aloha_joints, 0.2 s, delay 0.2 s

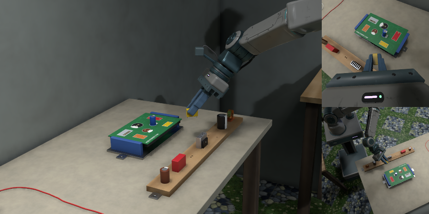R joints -83 70 -73 120 124 61 87, 541 314 94, 48 42 -77, 66 -75 0, 13. Torso joints 531. Camera -1 1240 490, 54 -77 -34, -83 -56 -4
[-1.450, 1.215, -1.273, 2.086, 2.161, 1.059, 1.512, 0.12, 0.531]

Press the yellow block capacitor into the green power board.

[-1.279, 1.241, -1.260, 1.927, 2.078, 1.281, 1.300, 0.00, 0.531]
